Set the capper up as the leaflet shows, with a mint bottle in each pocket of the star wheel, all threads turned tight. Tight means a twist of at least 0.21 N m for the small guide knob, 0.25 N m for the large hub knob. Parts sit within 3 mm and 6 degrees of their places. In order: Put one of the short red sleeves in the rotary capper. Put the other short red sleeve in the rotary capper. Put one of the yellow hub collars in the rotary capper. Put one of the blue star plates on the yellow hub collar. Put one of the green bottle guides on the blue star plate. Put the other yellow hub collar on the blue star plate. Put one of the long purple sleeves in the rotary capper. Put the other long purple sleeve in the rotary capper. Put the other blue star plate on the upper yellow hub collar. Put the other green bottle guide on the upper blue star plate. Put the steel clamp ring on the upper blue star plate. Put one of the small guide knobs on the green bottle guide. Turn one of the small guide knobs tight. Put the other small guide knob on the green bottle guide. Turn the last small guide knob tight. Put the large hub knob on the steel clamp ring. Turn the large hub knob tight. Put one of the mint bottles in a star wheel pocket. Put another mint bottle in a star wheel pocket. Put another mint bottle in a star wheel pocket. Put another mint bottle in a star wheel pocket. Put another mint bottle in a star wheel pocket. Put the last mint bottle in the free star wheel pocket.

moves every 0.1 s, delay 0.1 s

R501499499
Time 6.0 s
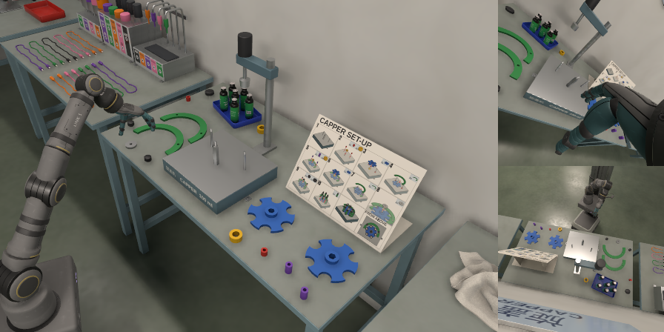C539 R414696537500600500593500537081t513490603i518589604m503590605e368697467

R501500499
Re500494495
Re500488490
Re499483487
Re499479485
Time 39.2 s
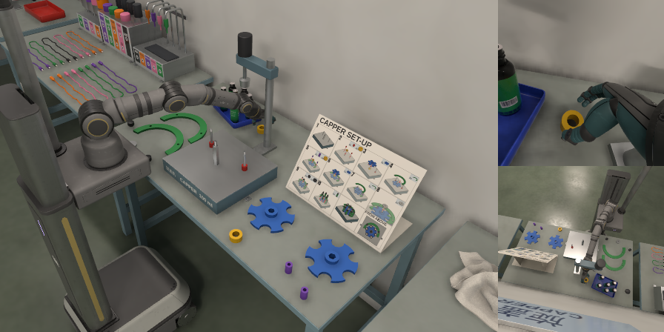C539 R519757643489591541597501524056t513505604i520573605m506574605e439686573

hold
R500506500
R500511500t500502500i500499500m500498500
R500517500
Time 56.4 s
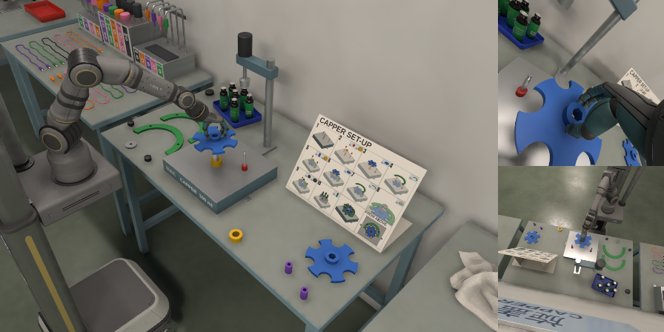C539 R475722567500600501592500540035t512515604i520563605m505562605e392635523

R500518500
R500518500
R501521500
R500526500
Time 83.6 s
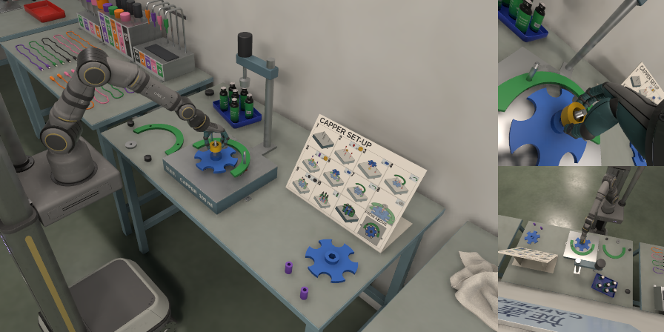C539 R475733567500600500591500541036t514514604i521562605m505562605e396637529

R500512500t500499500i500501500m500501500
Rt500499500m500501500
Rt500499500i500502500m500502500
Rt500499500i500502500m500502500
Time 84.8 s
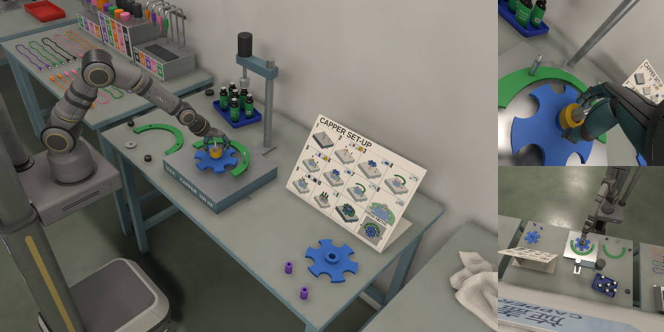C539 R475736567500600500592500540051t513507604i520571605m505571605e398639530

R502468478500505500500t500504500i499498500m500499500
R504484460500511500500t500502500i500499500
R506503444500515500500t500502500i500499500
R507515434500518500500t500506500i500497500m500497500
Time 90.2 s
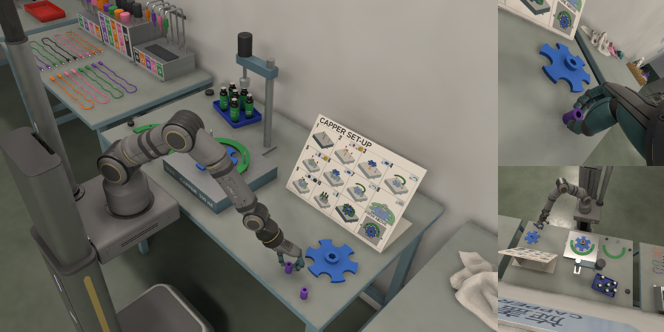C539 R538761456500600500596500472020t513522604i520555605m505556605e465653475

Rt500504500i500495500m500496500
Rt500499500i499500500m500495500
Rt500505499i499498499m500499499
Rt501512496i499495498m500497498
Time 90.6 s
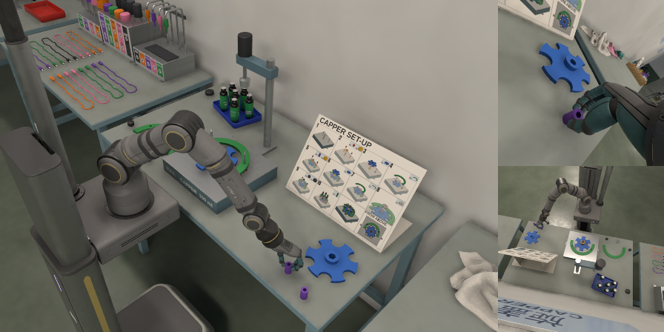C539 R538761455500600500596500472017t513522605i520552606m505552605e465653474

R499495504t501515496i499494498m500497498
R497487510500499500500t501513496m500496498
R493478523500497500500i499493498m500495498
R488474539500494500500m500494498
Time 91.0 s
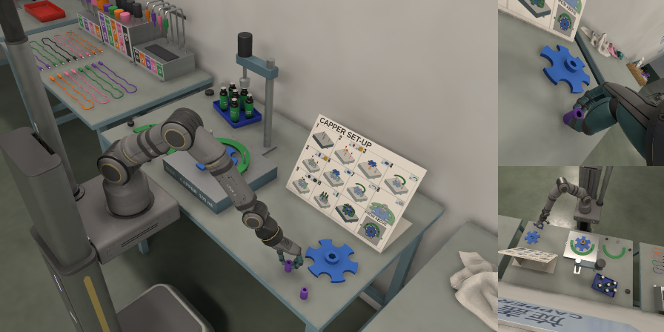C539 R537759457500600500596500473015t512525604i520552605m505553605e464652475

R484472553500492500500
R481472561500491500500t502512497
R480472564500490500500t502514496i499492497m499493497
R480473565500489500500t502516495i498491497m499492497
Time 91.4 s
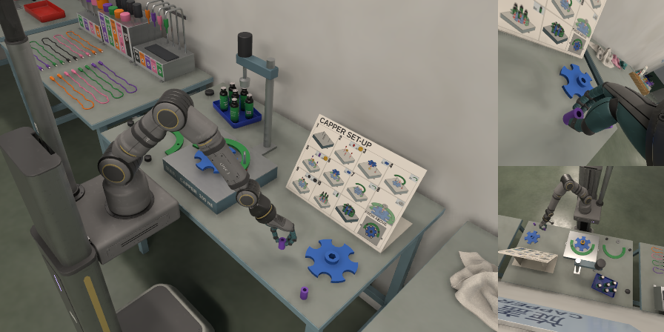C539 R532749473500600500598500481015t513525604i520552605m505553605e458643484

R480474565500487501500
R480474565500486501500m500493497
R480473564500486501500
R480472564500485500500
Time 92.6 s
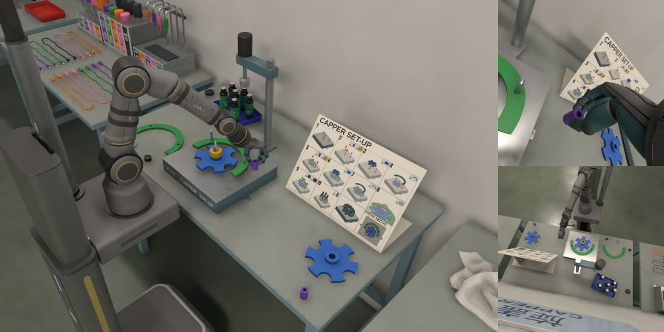C539 R510723536500600500593500537014t513525604i520552605m505552605e430628499

R464485562500477500500
R461489561501477501500
R459494560501477501500
R458497558501478501500
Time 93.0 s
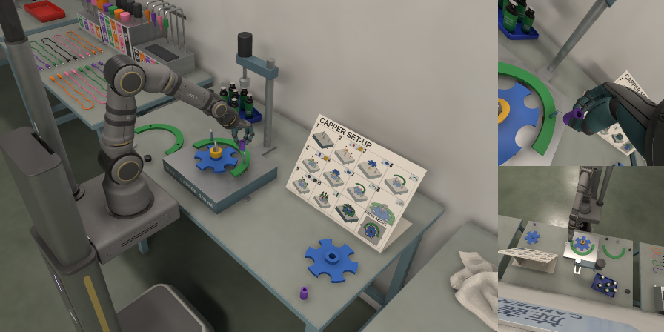C539 R499718554501600499582500557014t513525604i520552605m505552605e426628499

R456500558500478500500
R455503557500479500500
R454505557500480500500
R455507555501481500500
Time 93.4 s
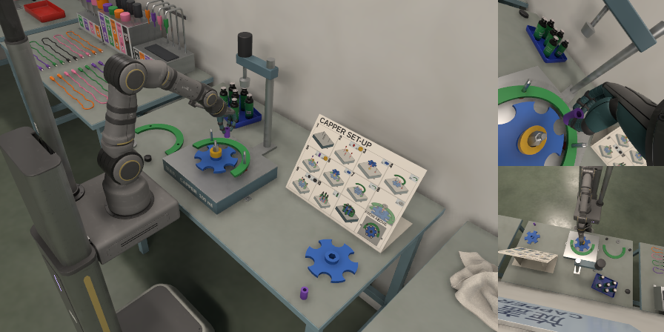C539 R483718575500600499563500578014t513525604i520552605m505552605e426628502

R458509550501483501500
R464511542501485501500
R475510530500490500500
R486506517500494500500
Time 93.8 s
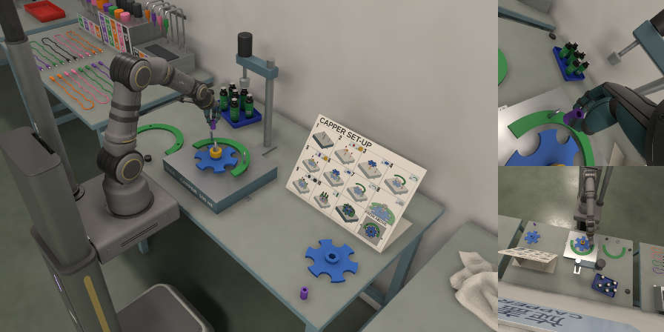C539 R469721591500600500547500588014t513525604i520552605m505552605e428630509

hold
R499500501
hold
hold
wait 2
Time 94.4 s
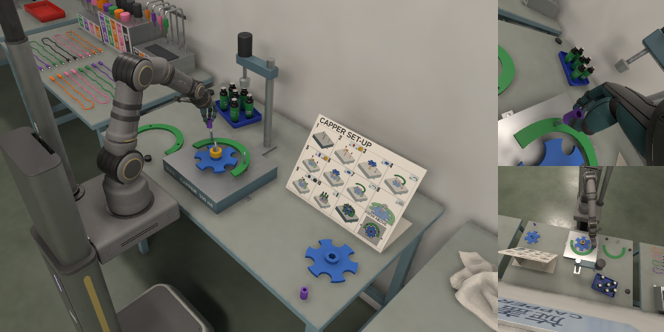C539 R467722593500600500544500590014t513525604i520552605m505552605e428631511

R502500499
hold
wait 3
R502503501502500500500
R504506502503500501500
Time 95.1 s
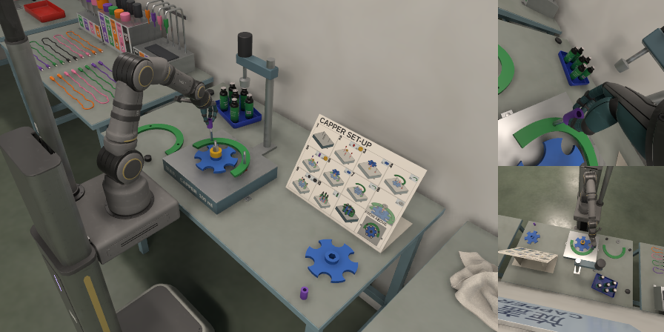C539 R467722593500600500544500590014t513525604i520552605m505552605e428631511

R504511502
R503515501
R501522500
R501529499
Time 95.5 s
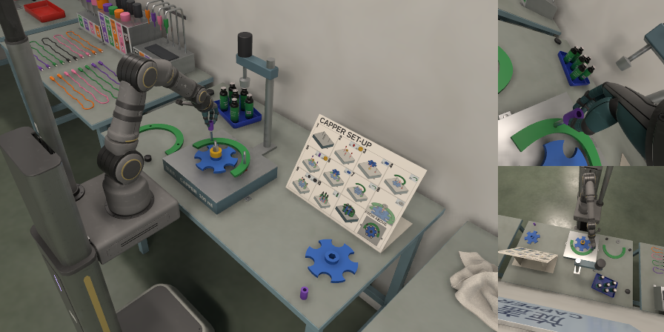C539 R468725594499600502544498590014t513525604i520552605m505552605e431632512

R501532500
R501531500t500513496i499493498m500495498
R500523500t500504499i500498499m500498499
R500513499t500499500i500501500m500501500
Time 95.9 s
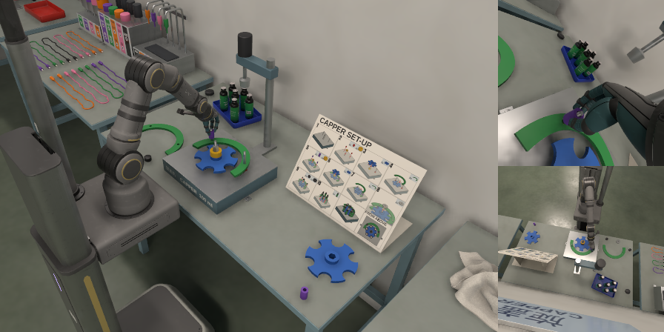C539 R468736594499600502544498590014t512525604i520552605m505553605e434635517

Rt500499500i500501500m500501500
Rt501498500i500502500m500502500
Rt500498500i500502500m500502500
Rt500495500i500507500m500505500
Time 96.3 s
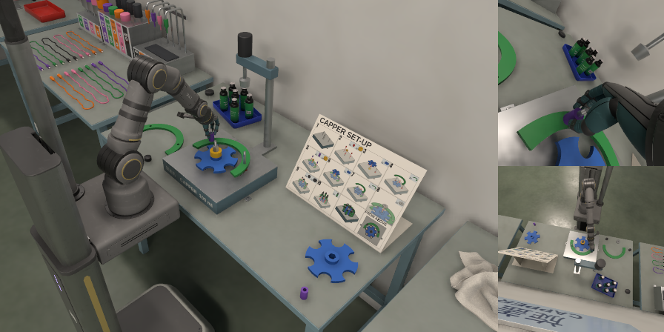C539 R468738594499600502544498590019t512523604i520554605m505555605e436636518

Rt500496500i500506500m500505500
hold
hold
R501487500
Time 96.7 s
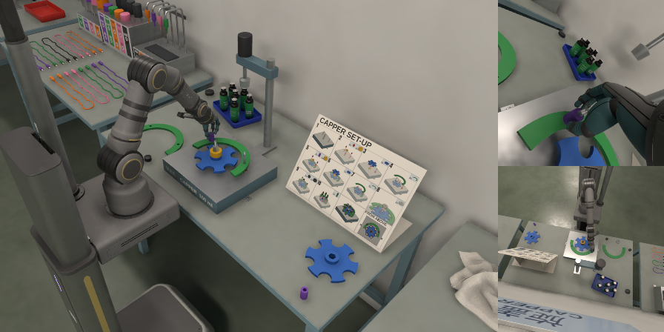C539 R468738594499600502544498590028t512519604i520560605m505560605e436636518

R503475499
R513467493500502500500
R526469484500504500500m501501500
R542476474499508500500
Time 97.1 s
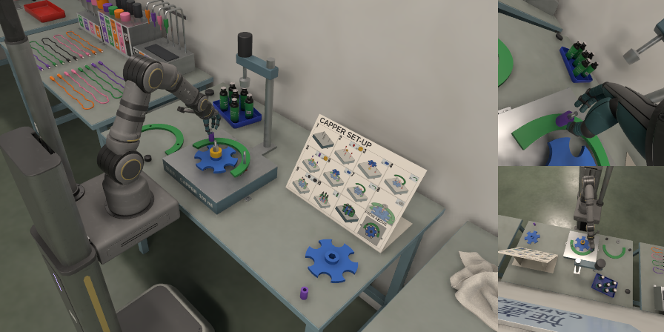C539 R469732594499600502544498590029t512519604i520560605m505560605e434634515

R552482466499510500500t500499500i500501500
R557488459499511500500
R558492455500511500500
R557495451500510500500
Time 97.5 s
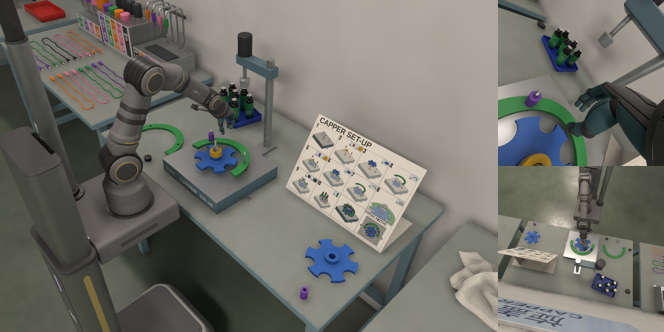C539 R486725582500600501554499584030t512518604i520561605m506561605e436632508

R554497448500509500500
R550499445500509500500
R546500442500508500500m500501500
R542502439499507500500
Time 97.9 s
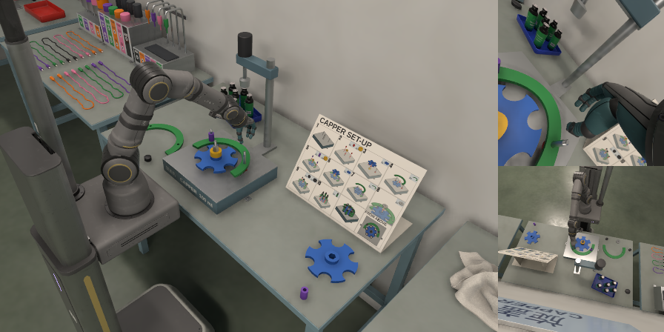C539 R504724566500600502563499578030t512518604i520561605m506561605e442633500

R539503437499507500500
R536504435499507500500
R533504433500507500500t501499500i500501500
R530505432500507500500
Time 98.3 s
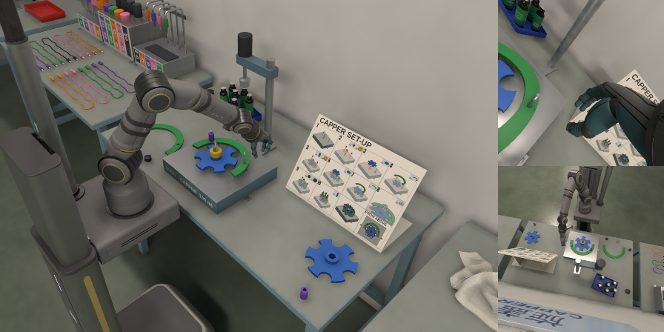C539 R517725545500600501569499573031t512518604i520561605m506562605e446634491

R527505431500507500500t500499500
R525506431499507500500
R523507430499508500500
R522508430499508500500
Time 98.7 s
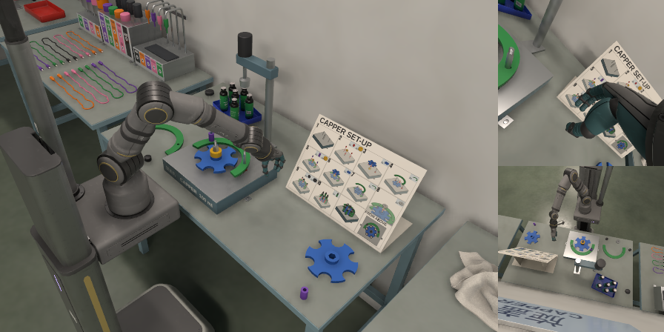C539 R526727523500600501574500567032t513517604i520562605m506562605e448636481

R521508429500509500500
R520508429500509500500
R519508429500509500500t500499500m500501500
R518509430499508500500
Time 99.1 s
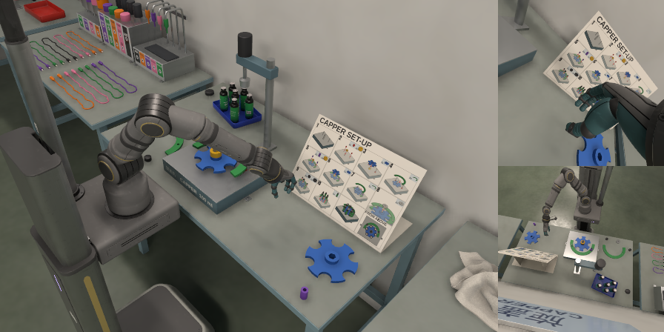C539 R533730499500600501581500559032t513517604i520562605m506562605e449639471

R517510429499508500500
R517511429499508500500
R516512429499508500500i500501500
R516513430500508499500
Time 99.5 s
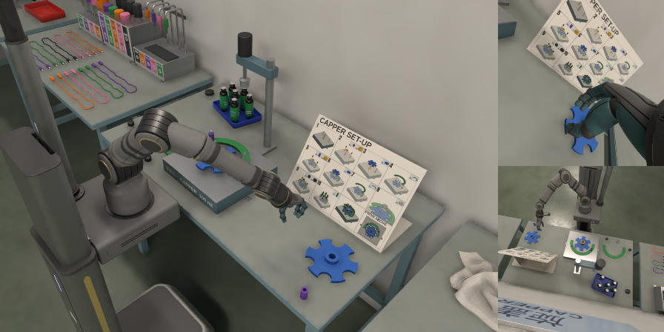C539 R539733476500600501586500552033t513516604i520562605m506563605e451645463

R516516430500508499500
R515519431500507500500
R514523432499506500500t500499500
R513529438499505500500
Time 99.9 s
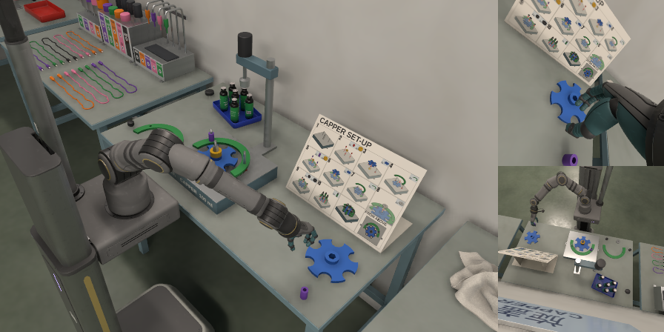C539 R545738453500600501590500544034t513516604i520563605m506563605e454654455

R511535445499504500500
R508536460
R505533476
R503522489
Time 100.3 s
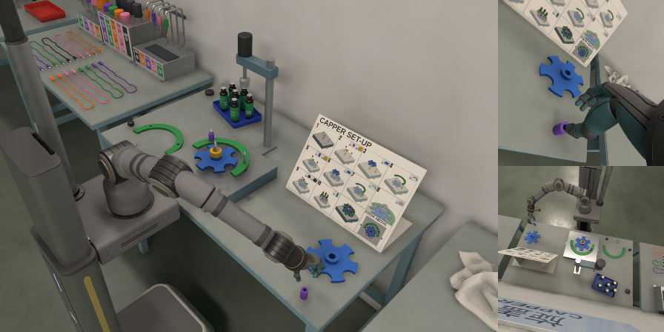C539 R548749435499600501591500541035t512516604i520563605m506563605e459668449

hold
hold
R500500501
hold
hold
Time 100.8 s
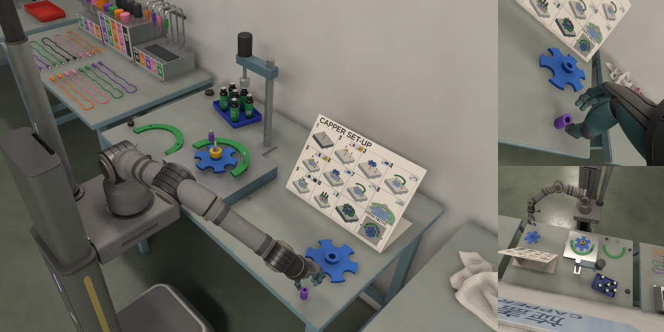C539 R549754434500600500591500540035t512516604i520563605m506563605e461674448

R498504500
R497510500t500502500i500498500m500498500
R496516500t501504500
R498518500t500502500i500498500
R499515500t500504500i500495500m500495500
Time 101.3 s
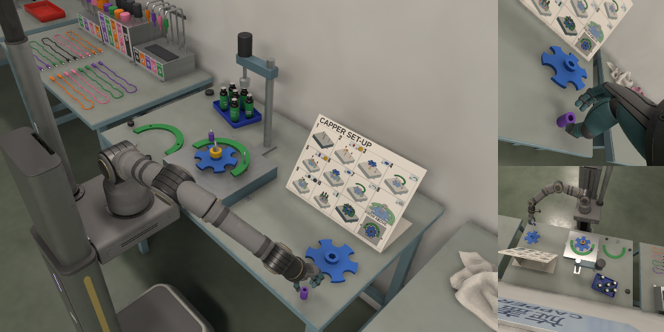C539 R548756433500600500591500540032t513517604i520562605m506561605e460675447

R500511501t500504500i500495500
R500505501i500495500m500495500
R500502501t500504500i500495500m500495500
Rt500504500i500495500m500495500
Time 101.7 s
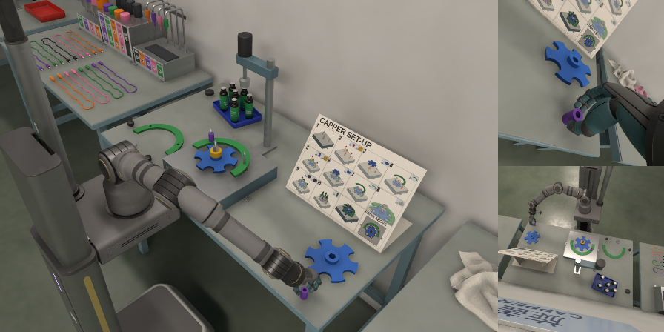C539 R548760433500600500591500540023t513521604i520556605m506557605e461677447

Rt500504500i500495500m500495500
Rt500499500i500494500m499500500
Rt500503499i500498499m499498499
Rt501511497i499496498m499496498
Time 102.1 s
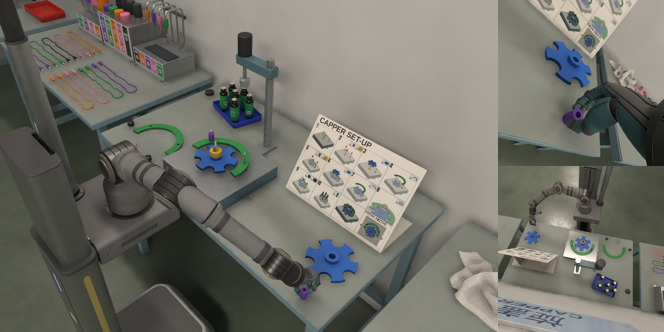C539 R547761433500600500591500540017t513522605i520552606m506553606e461677447

Rt501515496i499496498m500494498
Rt501511497m500496498
Rt501511497i499495498m500495498
R500499502
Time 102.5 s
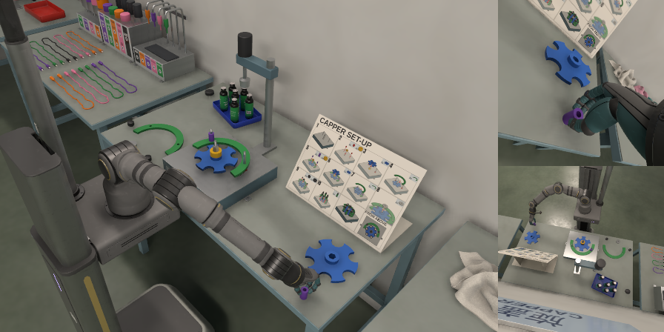C539 R547761433500600500591500540015t513524604i520552605m505552605e461677447

hold
hold
hold
R498491507500501500500
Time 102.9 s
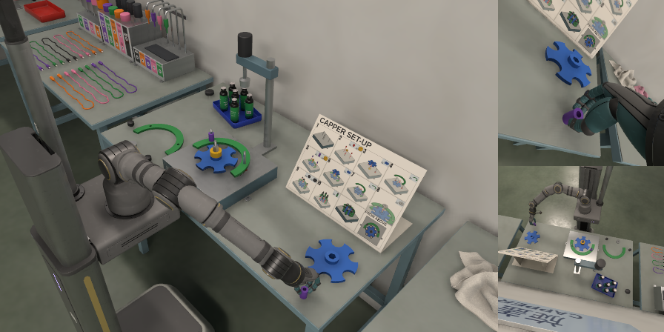C539 R547761434500600500591500540015t513524604i520552605m505552605e461677447

R497481515
R493473532
R491470547
R488470559500499500500t501513496i499494498m500494497
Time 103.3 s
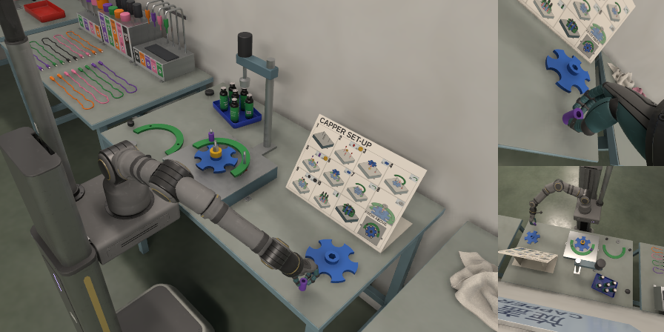C539 R546755439500600500592500540015t513524604i520552605m505552605e459671448

R487470564t501514496i498493498m500493497
R486471566500498500500t501516495i498492498m500492497
R485472567500497500500
R485472567
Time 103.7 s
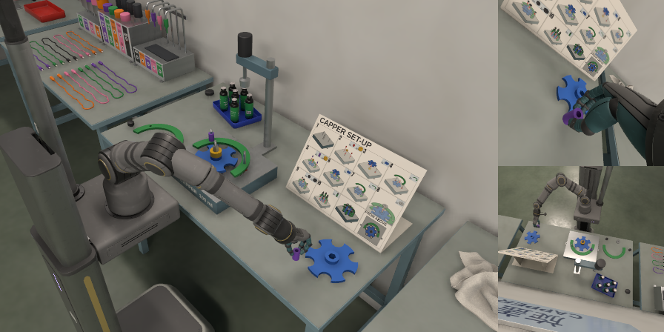C539 R542745460500600500591500541014t513525604i520552605m505552605e455656454

R484473566500496501500i499492497
R484473566500496501500
R483473565501496501500
R481474565501496500500
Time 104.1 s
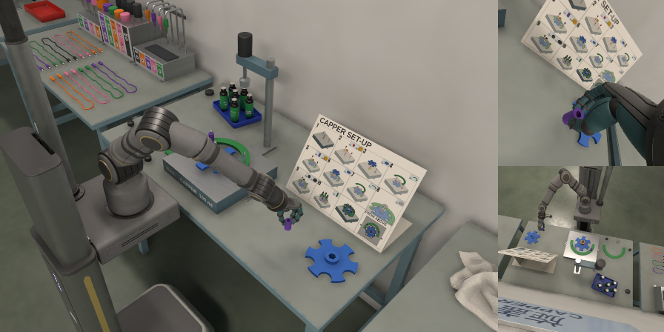C539 R536736481500600499590500544014t513525604i520551605m506552605e451644464

R479475565501495500500
R477478565500494500500
R475480566500494500500
R474483566500493501500
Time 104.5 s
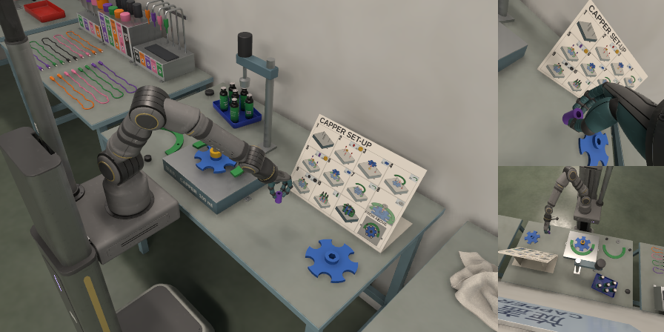C539 R530729500500600500588500548014t513525604i520551605m506552605e446636475

R472485565500493501500
R471487564500492501500
R469489564500492500500
R468491565500491500500
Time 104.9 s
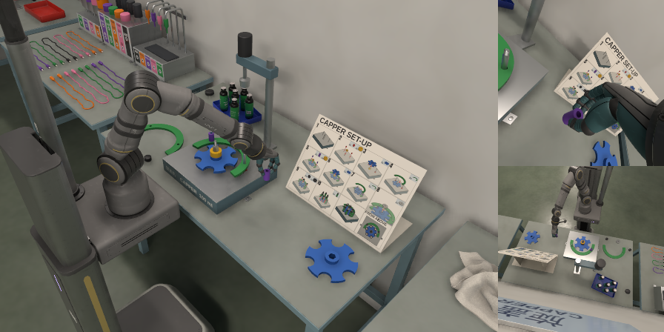C539 R519723524500600500583500556014t513525604i520551605m506552605e440631485

R467493565500491500500
R467495564500491500500
R467497562501491500500
R471500554501492500500
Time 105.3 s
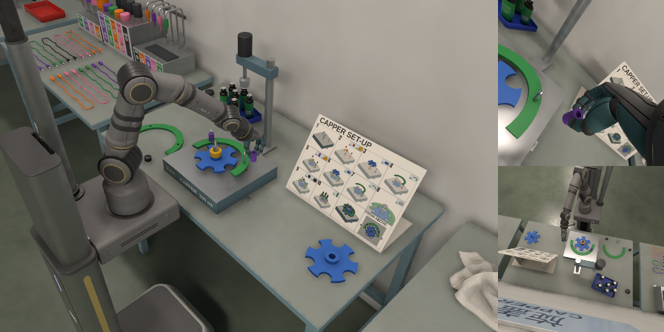C539 R508721545500600499577500564014t513525604i520551605m506552605e435629493

R477503544501494500500
R486503528
R493502514
hold
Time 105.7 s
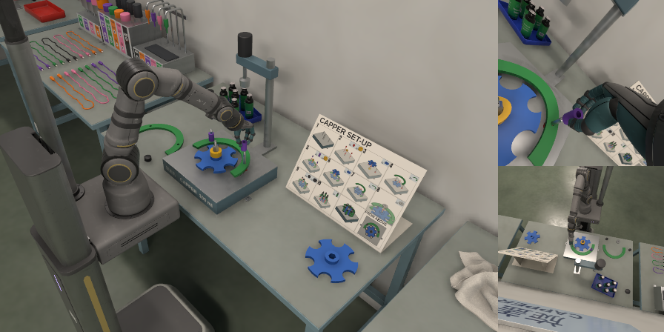C539 R501722559500600500572500569014t513525604i520551605m506552605e434629498

hold
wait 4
R501500499
hold
hold
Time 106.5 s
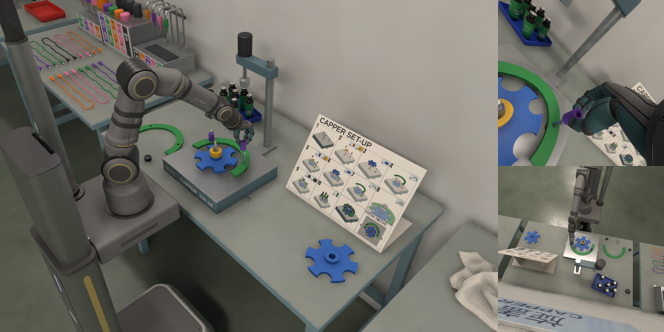C539 R500722559500600500572500569014t513525604i520551605m506552605e434629498

hold
R503504500499500500500
R504508500
R504512500499499500500
R503515500
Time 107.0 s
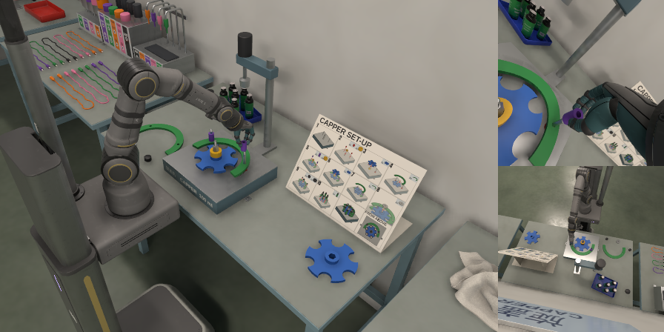C539 R501723559500600500572500569014t513525604i520551605m506552605e435630499

R501522500
R501528500
R500533500
R501532499t501512496i499495498m499494497
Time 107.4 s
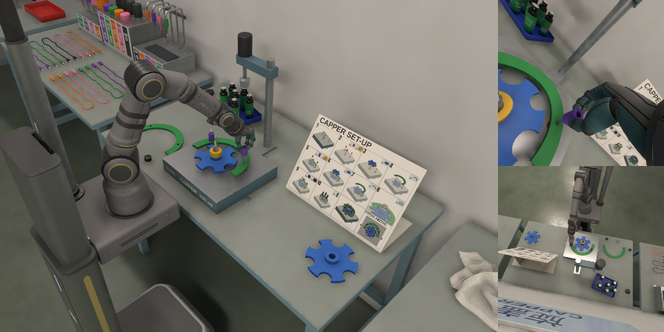C539 R501728559500600499572500570014t513525604i520551605m506552605e439632500

R500524500t500504499i500498499m500498499
Rt500499500i500501500m500501500
R500505500t500499500i500501500
Rt500498500i500502500m500502500
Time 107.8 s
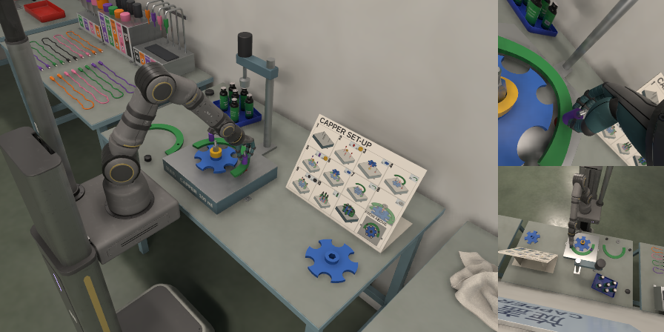C539 R502738559500600499572500570016t513523604i521552605m505552605e444634503

Rt500498500i500502500m500503500
Rt500495500i500507500m500507500
Rt500496500
Rt500498500
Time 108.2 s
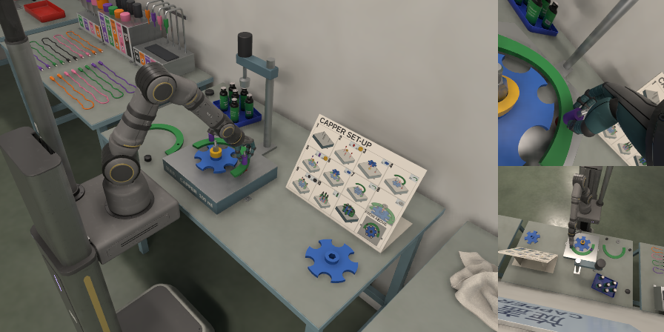C539 R502738559500600499572500570021t513521604i521554605m505555605e444635503

R501493500
R501482500
R505475495500502500500t500499500i499501500m500501500
R511477486500505500500
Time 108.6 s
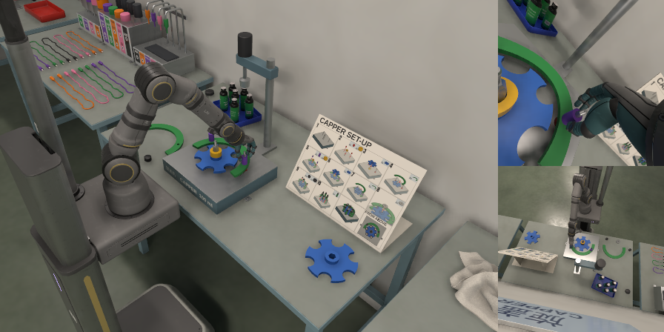C539 R502737559500600499572500570029t513519604i521560605m505560605e443634502

R521486472500510500500t500498500i500502500m500502500
R532496460500514500500
R539504450500517500500t500497500i500503500m500502500
R543509445500518500500
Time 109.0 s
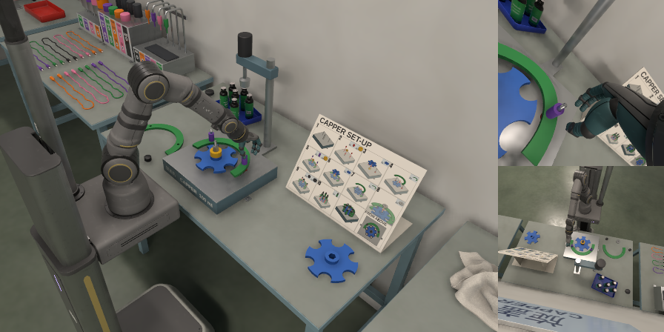C539 R507731552501600499578500563032t513517604i520562605m505562605e441632499

R544512443500518500500t500497500i500502500m500502500
R544513443500518500500
R544514443500518500500t500498500i500502500m500503500
R543515443500518500500m500502500
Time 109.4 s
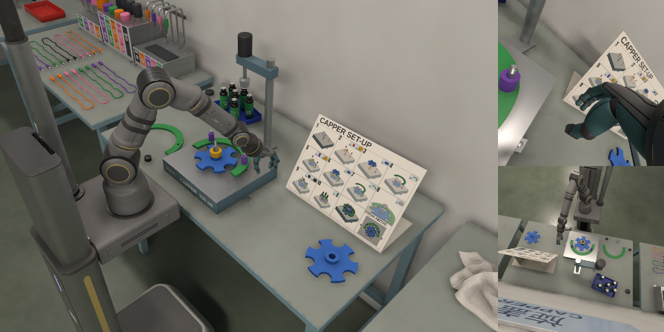C539 R521734534500600500589500546037t512514604i520564605m505564605e447635496

R543516443500517500500t500497500i500503500m500503500
R542516443500516499500
R542516443500515499500t500497500i500503500m500503500
R541517443500515499500
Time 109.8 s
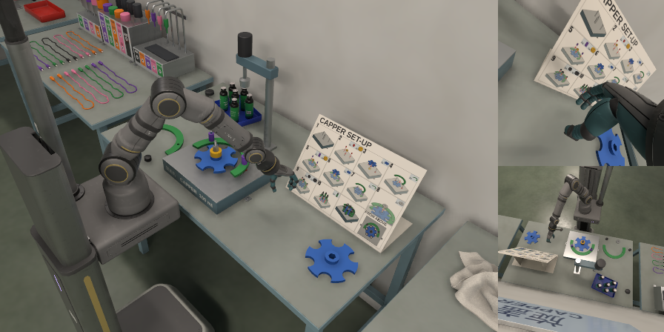C539 R534739518500600500595500530042t512512604i520566605m505567605e455640492

R541517443500515500500t500497500i500503500m500502500
R541517443500514500500
R541517443500513500500t500497500i500502500m500502500
R541517443499512499500m500502500
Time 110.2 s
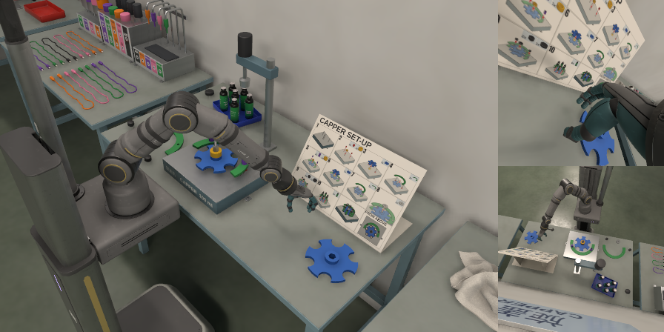C539 R550745497500600500599500511048t512509604i520570605m506569605e463648487

R541517444499512499500t501497500i500502500m500503500
R541517444500512499500i500502500
R538517450500510499500t500497500i500503500m500503500
R532517457500509500500
